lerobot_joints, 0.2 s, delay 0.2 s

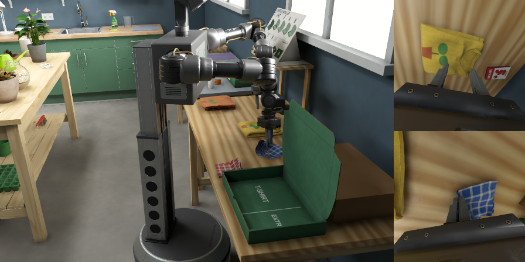R joints 87 -16 -120 78 -70 -1 -46, 465 33 855, 9 -15 -98, 77 -61 16, 3. L joints 101 45 -119 129 -61 -12 99, 422 265 951, 10 -11 -99, 94 34 6, 50. Torso joints 798. Base. Camera 459 -1657 1658, -19 89 -41, 98 20 -2
{"right_j1.pos": 86.9, "right_j2.pos": -16.1, "right_j3.pos": -120.1, "right_j4.pos": 77.9, "right_j5.pos": -69.8, "right_j6.pos": -1.2, "right_j7.pos": -45.9, "right_grip.pos": 2, "left_j1.pos": 100.6, "left_j2.pos": 45.0, "left_j3.pos": -118.8, "left_j4.pos": 129.1, "left_j5.pos": -61.4, "left_j6.pos": -11.7, "left_j7.pos": 99.4, "left_grip.pos": 45, "t1.pos": 797.7, "forward.pos": 0.0, "left.pos": 0.0, "turn_left.pos": 0.0}

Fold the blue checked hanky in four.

{"right_j1.pos": 85.4, "right_j2.pos": -20.5, "right_j3.pos": -121.7, "right_j4.pos": 71.0, "right_j5.pos": -70.5, "right_j6.pos": 2.0, "right_j7.pos": -49.4, "right_grip.pos": 0, "left_j1.pos": 100.6, "left_j2.pos": 45.0, "left_j3.pos": -118.8, "left_j4.pos": 129.0, "left_j5.pos": -61.4, "left_j6.pos": -11.7, "left_j7.pos": 99.4, "left_grip.pos": 45, "t1.pos": 797.8, "forward.pos": -0.2, "left.pos": 0.0, "turn_left.pos": 0.0}
